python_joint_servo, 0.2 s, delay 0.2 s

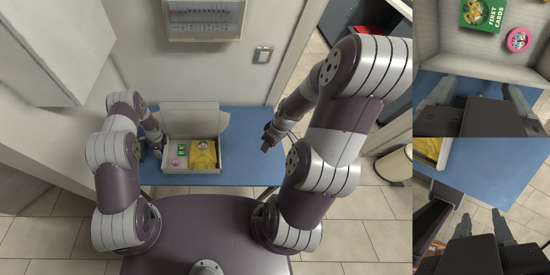R joints 12 28 -6 135 0 23 -49, 360 -252 288, 0 0 -100, 60 -80 0, 40. L joints 8 59 28 75 0 17 -98, 468 247 56, 0 0 -100, -100 -1 0, 84. Torso joints 831. Base. Head 0 58. Camera 12 1 912, 53 0 -85, 0 -100 0
right.servo_j([0.210, 0.495, -0.111, 2.359, -0.002, 0.396, -0.856])
right.gripper.move(0.040)
left.servo_j([0.140, 1.033, 0.491, 1.314, 0.000, 0.303, -1.706])
left.gripper.move(0.084)
torso.move(0.831)
base.move(0.000, 0.000, 0.000)
head.move(0.000, 1.012)

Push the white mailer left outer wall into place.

right.servo_j([0.211, 0.495, -0.111, 2.359, -0.001, 0.396, -0.857])
left.servo_j([0.074, 1.027, 0.498, 1.321, 0.009, 0.296, -1.649])
